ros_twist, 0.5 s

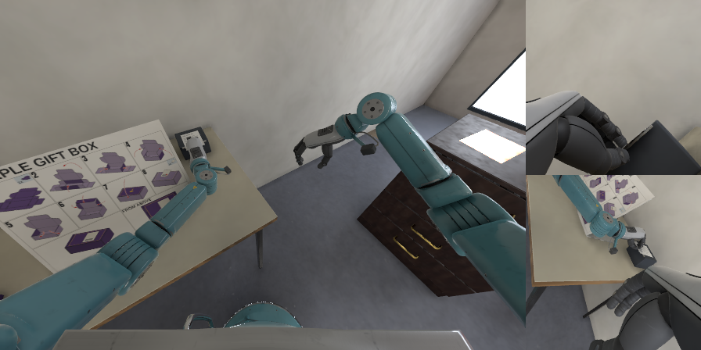R 540 -151 933, 0 0 -100, 31 95 0, 45, tips 15 17 124, 21 77 125, 4 77 125. L 703 274 862, 73 40 -55, -49 -27 -83, 1, tips 15 -37 124, 21 -52 125, 4 -54 126. Base. Head 0 50. Camera 154 0 1334, 64 0 -77, 0 -100 0

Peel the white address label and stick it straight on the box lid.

right_twist: {linear: {x: 0.000, y: 0.000, z: 0.000}, angular: {x: 0.00, y: 0.00, z: 0.00}}
right_gripper: {position: 0.045}
right_thumb: {thumb_x: 0.000, thumb_y: 0.000, thumb_z: 0.000}
right_index: {index_x: 0.000, index_y: 0.000, index_z: 0.000}
right_middle: {middle_x: 0.000, middle_y: 0.000, middle_z: 0.000}
left_twist: {linear: {x: -0.026, y: -0.014, z: 0.072}, angular: {x: 0.00, y: 0.00, z: 0.00}}
left_gripper: {position: 0.000}
left_thumb: {thumb_x: 0.000, thumb_y: -0.008, thumb_z: -0.004}
left_index: {index_x: -0.001, index_y: 0.010, index_z: -0.004}
left_middle: {middle_x: 0.001, middle_y: 0.007, middle_z: -0.003}
cmd_vel: {linear: {x: 0.000, y: 0.000}, angular: {z: 0.000}}
head: {pan: 0.00, tilt: 0.00}
